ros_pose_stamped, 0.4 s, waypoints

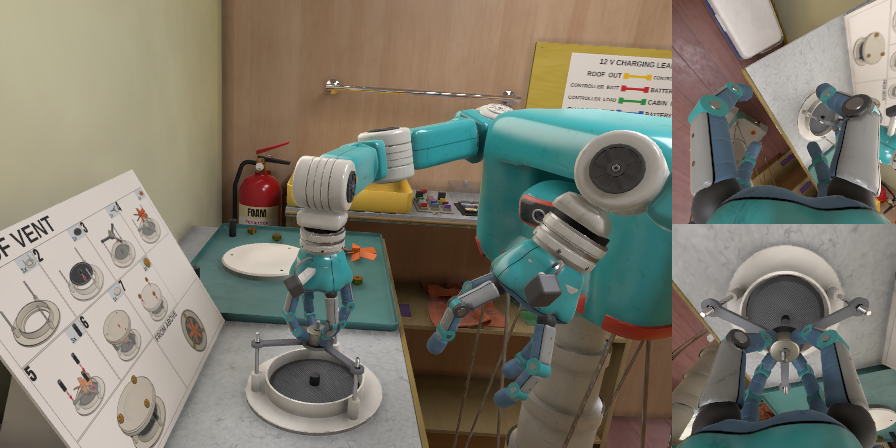R 524 50 97, -2 -2 -100, 11 -99 2, 26, tips 0 -19 123, 20 0 122, 0 20 123, -19 0 122. L 437 292 190, 42 -19 -89, 91 5 42, 90, tips 0 52 124, 51 0 123, 0 -51 123, -51 0 123. Base. Camera 727 672 454, -32 -90 -29, -95 31 6
right_pose: {position: {x: 0.5239, y: 0.0499, z: 0.0970}, orientation: {x: 0.998, y: 0.054, z: -0.010, w: 0.009}}
right_gripper: {position: 0.0256}
right_thumb: {thumb_x: 0.0000, thumb_y: -0.0189, thumb_z: 0.1226}
right_index: {index_x: 0.0199, index_y: 0.0000, index_z: 0.1225}
right_middle: {middle_x: 0.0000, middle_y: 0.0201, middle_z: 0.1227}
right_ring: {ring_x: -0.0192, ring_y: 0.0000, ring_z: 0.1225}
left_pose: {position: {x: 0.4367, y: 0.2924, z: 0.1901}, orientation: {x: 0.683, y: 0.691, z: 0.084, w: 0.221}}
left_gripper: {position: 0.0897}
left_thumb: {thumb_x: 0.0000, thumb_y: 0.0520, thumb_z: 0.1235}
left_index: {index_x: 0.0511, index_y: 0.0000, index_z: 0.1232}
left_middle: {middle_x: 0.0000, middle_y: -0.0511, middle_z: 0.1232}
left_ring: {ring_x: -0.0511, ring_y: 0.0000, ring_z: 0.1232}
base: {forward: 0.0000, left: 0.0000, turn_left: 0.000}

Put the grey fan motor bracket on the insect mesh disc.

right_pose: {position: {x: 0.5206, y: 0.0489, z: 0.0972}, orientation: {x: 0.998, y: 0.058, z: -0.012, w: 0.009}}
right_gripper: {position: 0.0109}
right_thumb: {thumb_x: 0.0000, thumb_y: -0.0040, thumb_z: 0.1154}
right_index: {index_x: -0.0012, index_y: 0.0000, index_z: 0.1115}
right_middle: {middle_x: 0.0000, middle_y: -0.0020, middle_z: 0.1116}
right_ring: {ring_x: 0.0017, ring_y: 0.0000, ring_z: 0.1115}
left_pose: {position: {x: 0.4365, y: 0.2925, z: 0.1902}, orientation: {x: 0.683, y: 0.691, z: 0.084, w: 0.221}}
left_gripper: {position: 0.0900}
left_thumb: {thumb_x: 0.0000, thumb_y: 0.0526, thumb_z: 0.1238}
left_index: {index_x: 0.0520, index_y: 0.0000, index_z: 0.1235}
left_middle: {middle_x: 0.0000, middle_y: -0.0520, middle_z: 0.1235}
left_ring: {ring_x: -0.0520, ring_y: 0.0000, ring_z: 0.1235}
base: {forward: -0.0009, left: 0.0000, turn_left: 0.000}
